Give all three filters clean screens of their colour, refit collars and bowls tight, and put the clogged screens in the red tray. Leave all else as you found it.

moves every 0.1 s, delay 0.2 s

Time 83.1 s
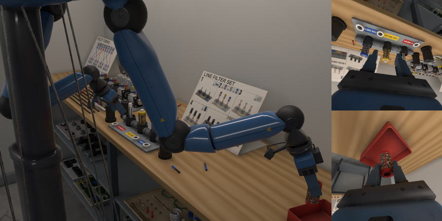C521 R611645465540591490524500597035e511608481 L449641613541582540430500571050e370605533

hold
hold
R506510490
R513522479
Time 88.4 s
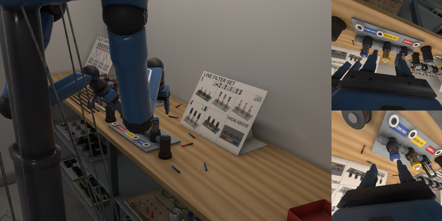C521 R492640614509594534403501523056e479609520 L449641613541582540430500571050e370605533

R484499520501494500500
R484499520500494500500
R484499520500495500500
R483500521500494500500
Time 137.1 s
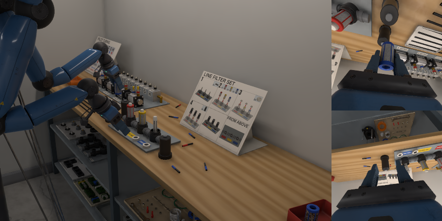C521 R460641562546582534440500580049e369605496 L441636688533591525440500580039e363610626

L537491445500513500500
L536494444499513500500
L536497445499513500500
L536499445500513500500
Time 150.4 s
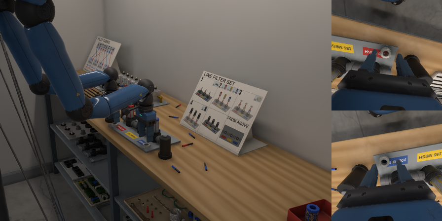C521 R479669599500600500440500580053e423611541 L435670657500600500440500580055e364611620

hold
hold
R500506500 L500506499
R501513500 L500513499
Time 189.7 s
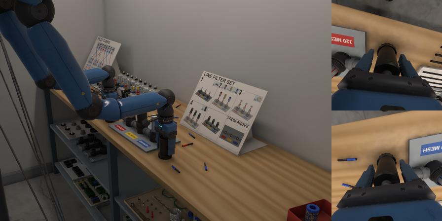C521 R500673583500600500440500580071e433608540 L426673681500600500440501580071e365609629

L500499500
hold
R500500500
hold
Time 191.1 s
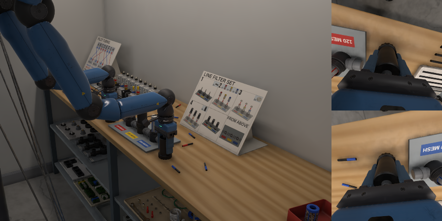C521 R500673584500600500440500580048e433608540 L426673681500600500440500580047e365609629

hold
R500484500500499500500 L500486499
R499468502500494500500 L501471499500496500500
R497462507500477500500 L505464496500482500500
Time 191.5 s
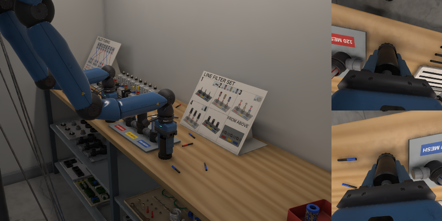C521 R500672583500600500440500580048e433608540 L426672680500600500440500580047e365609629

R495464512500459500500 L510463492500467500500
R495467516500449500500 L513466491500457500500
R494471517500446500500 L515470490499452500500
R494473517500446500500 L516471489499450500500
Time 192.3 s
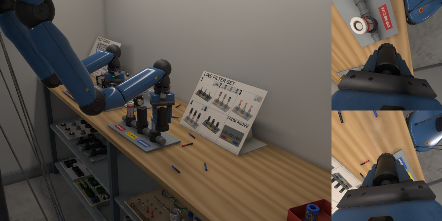C521 R496643596501600501411501455048e435605547 L437643673501600501404501472047e372606630

R494477519503446494500 L518476488501451493500
R493484521502449495500 L518484487499456495500
R492492522499452497500 L518493487498461498500
R492499523497453500500 L519501486496460501500
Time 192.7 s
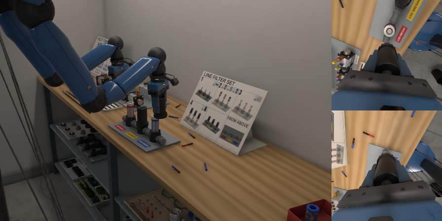C521 R493634603505600505463507407048e435605550 L444633669507600504441508420047e375605629

R491506523495453502500 L519506485495458503500
R492510520495456502500 L517510487496462504500
R493511516497462502500 L513511490497468503500
R495507509499477502500 L506507494499481501500
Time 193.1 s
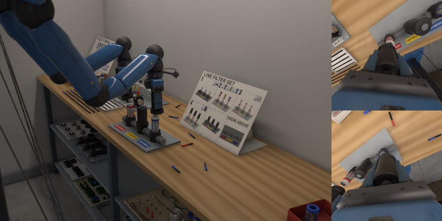C521 R489635614501600501541500409048e437601557 L453635662501600501504501400047e383601628

hold
R499499499500499500500
hold
L500499500
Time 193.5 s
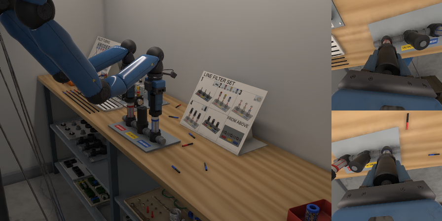C521 R488637617500600500559500419048e437600559 L455637660500600500521500402047e385600628

hold
hold
hold
L500499500
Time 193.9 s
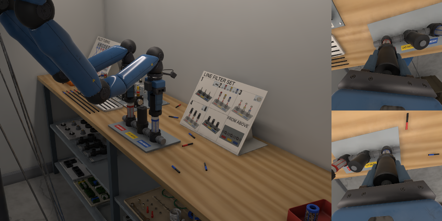C521 R488637617500600500559500419048e437600559 L455637661500600500521500402047e385600628

hold
hold
hold
R500503500 L500504500
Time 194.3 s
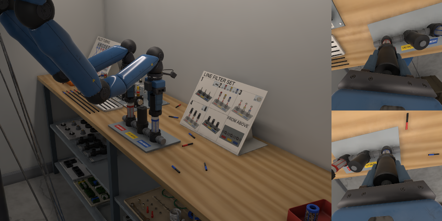C521 R488637616500600500559500419048e437600559 L455637661500600500521500402047e385600628

R499507500 L500508500
R499510499 L499509499
R500511499 L499510499
R500516499 L499516499
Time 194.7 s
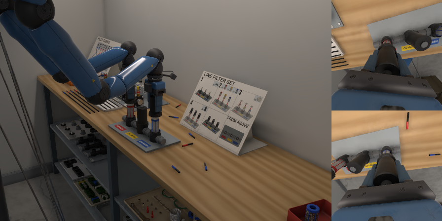C521 R488640617499600500559500419048e437600559 L455640661500600500521500402047e385600628

R499522500 L500523500
R499525500 L500526500
R500525500 L499525500
R500521500 L499520500
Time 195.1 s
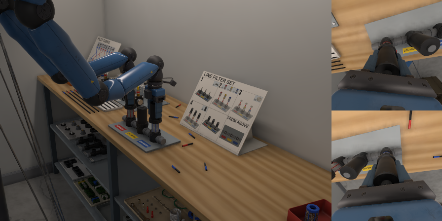C521 R487648616499600500559500419048e436601557 L455648661500600500521500402047e383601628

R500515500 L500515500
R499511500 L500511500
R499508499 L500509499
R500505499
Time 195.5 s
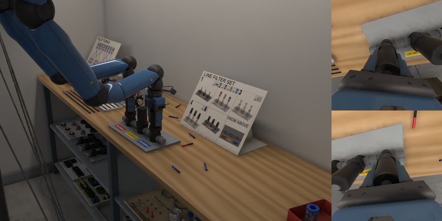C521 R488657617499600500559500419048e435602557 L455657661500600500521500402047e382602627

L500501499
hold
hold
R500501499500525500500 L499501499500525500500
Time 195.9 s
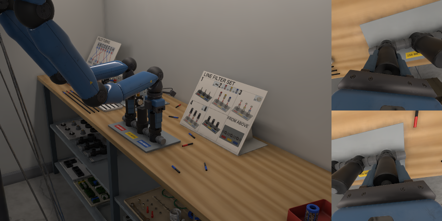C521 R487658617500600500559500419048e435602557 L455658661500600500521500402047e382602627

R500501499500550500500 L499501499500550500500
R501501499500558500500 L500501499500558500500
R501501499500559500500 L500501499501559500500
R501501498500560500500 L500501499501559500500
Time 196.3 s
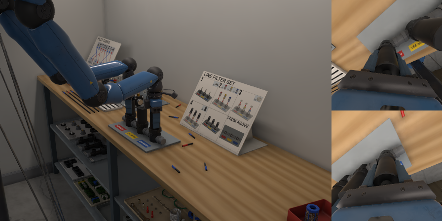C521 R487659617500600500504500400048e435602557 L455658661500600500463500407047e382602627

R501501498500560500500 L500501499501559500500
R500501498500559500500 L500501499501560500500
R500501497500559500500 L500501499501560500500
R500501497500560500500 L500501499501559500500
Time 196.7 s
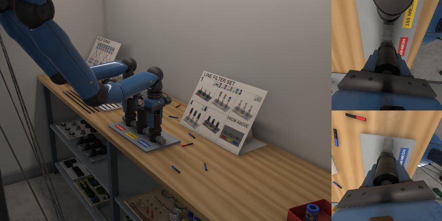C521 R487659617500600500424500435048e435602557 L455658661500600500404500471047e382602627

R500501497500560500500 L500501499501559500500
R499501497500559500500 L500501499500559499500
R499501497500559500500 L500501499500560499500
R499501497500560500500 L500501499500560499500
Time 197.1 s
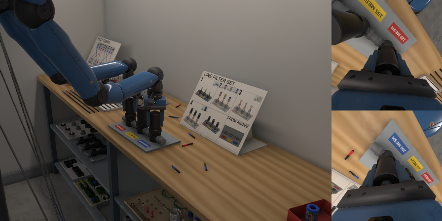C521 R488659617500600500402500519047e435602557 L455659661500600500418500557047e382602627

R499501497500560500500 L500501499500559499500
R499501497500559500500 L500501499500559499500
R498501498500559500500 L500501499500560499500
R498501498500560500500 L500501499500559499500
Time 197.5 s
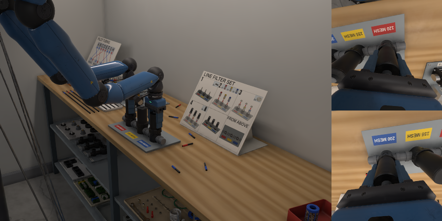C521 R488659617500600500444500583047e435602557 L455659661500600500482500598047e382602627

R498501498500560500500 L500501499500559500500
R498501498500559500500 L500501498500560500500
R498501498500559500500 L500501498500560500500
R498501498500560500500 L500501498500559500500
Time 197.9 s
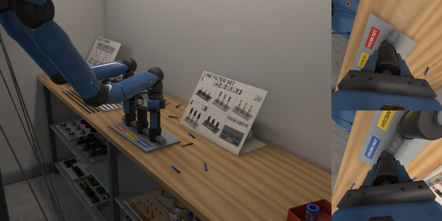C521 R488659617500600500541500591047e435602557 L455659661500600500574500567047e382602627

R498501499500559500500 L500501498500559500500
R498501499500559500500 L500501498500560500500
R499501499500559500500 L500501498500560500500
R499501499500560500500 L500501499500559500500
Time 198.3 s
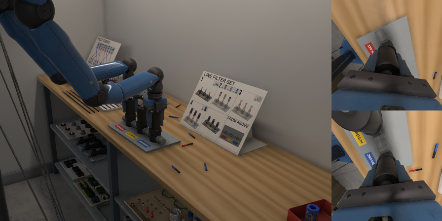C521 R488659617500600500597500525047e435602557 L455659661500600500599500483047e382602627

R499501499500556500513 L500501499500555500513
R499501499500534500500 L500501499500535500500
hold
R499501499500502500500
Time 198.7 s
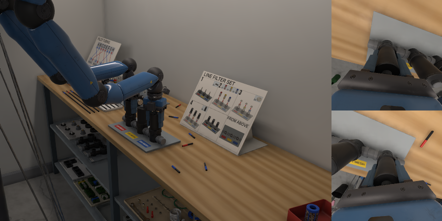C521 R488659617500600500588500453047e435602557 L455659661500600500562500421047e382602627

hold
R500499500
hold
hold
R500500500500475500500 L499500500500475500500
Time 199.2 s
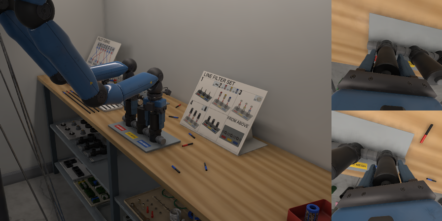C521 R487659616500600500587500451060e435602556 L455659661500600500561500420060e382602627

R500500500500450500500 L500500499500450500500
R500499500500442500500 L500499499500443500500
R500499500500441500500 L500499500500442500500
R500500500500441500500 L499500500500441500500
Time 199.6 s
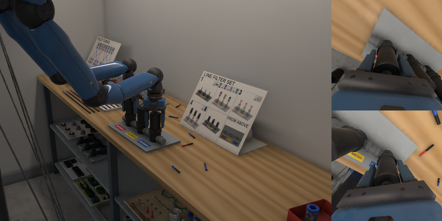C521 R488659616500600500600500509060e435602556 L455659660500600500595500468060e382602627

R500500500500441500500 L500500500500441500500
R500500500500442500500 L500500500500442500500
R500500500500442500500 L500500500500442500500
R500500499500441500500 L500500500500441500500
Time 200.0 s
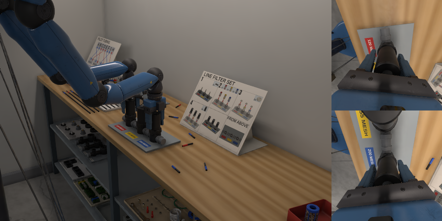C521 R488659616500600500555500584060e435602556 L455659661500600500584500554060e382602627

R499499499500441500500 L500499500500441500500
R499499500500442500500 L500499500500442500500
R500500500500441500500 L500500500500441499500
R500500500500441500500 L500500500500441499500
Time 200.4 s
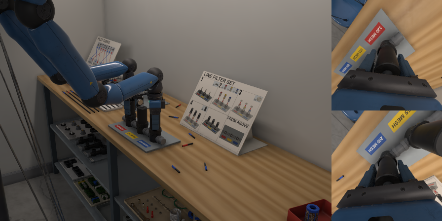C521 R487659616500600500469500595060e434602556 L455659661500600500510500600060e382602627

R500500500500442500500 L499500500499442500500
R500499500500442500500 L500499500499442500500
R500499500500441500500 L500499499500441500500
R500500500500441499500 L500500499500441500500
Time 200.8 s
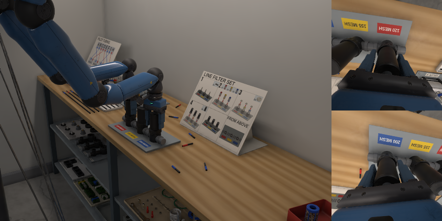C521 R488659616500600500406500535060e435602556 L455659661500600500428500570060e382602627

R500500500500441499500 L499500500500442500500
R499500500500442500500 L499500500500442500500
R499500500500442500500 L500500500500441500500
R500500500500442500500 L500500500500441500500
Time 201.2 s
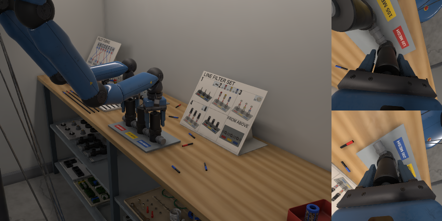C521 R488659616500600500409500457060e435602556 L455659661500600500400500498060e382602627

R500499500500441500500 L500499500500442500500
R500499500500441500500 L500499500500442500500
R500500499500441499500 L500499500500441499500
R500500499500442499500 L500500500500441500500
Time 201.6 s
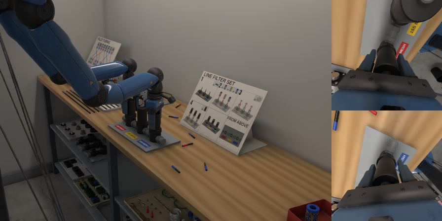C521 R488659617499600500488500401060e435602557 L455659661500600500448500414060e382602627

R500499500500446500477 L499500499500445500477
R500499500500466500500 L500500500500466500500
R500500500500488500500 L500500500500489500500
hold
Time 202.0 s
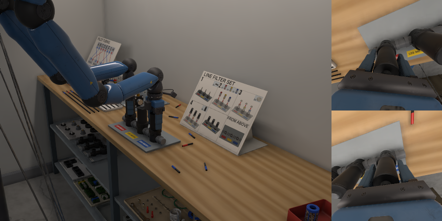C521 R488659616500600500558500418056e435602556 L455659661500600500520500402060e382602627

hold
hold
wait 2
R500500499500525500500 L500500499500525500500
R500500499500550500500 L500500499500550500500
